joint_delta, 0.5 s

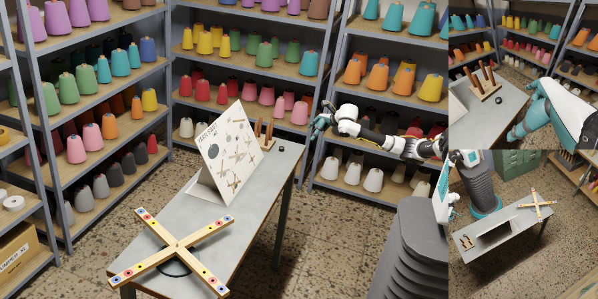R joints 10 52 106 15 -80 100, 502 -537 145, 52 9 -85, 19 -98 2, 72, tips 15 -12 123, 15 105 124, 6 44 74, -10 40 66, -21 39 60. Torso joints 354. Base. Camera 488 1174 1044, 20 -83 -52, -96 -27 6

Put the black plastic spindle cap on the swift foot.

R563368385346553516473t500520502i500481502m500500500r500500500l500500500 B500500500
